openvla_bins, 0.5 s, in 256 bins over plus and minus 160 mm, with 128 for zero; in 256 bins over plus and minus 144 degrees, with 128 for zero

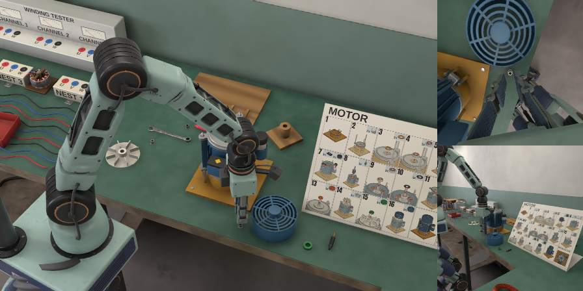R 57 171 1623, 2 68 73, 13 72 -68, 20. Camera 1358, -2 -69 -73

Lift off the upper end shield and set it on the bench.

125 52 57 128 128 128 111
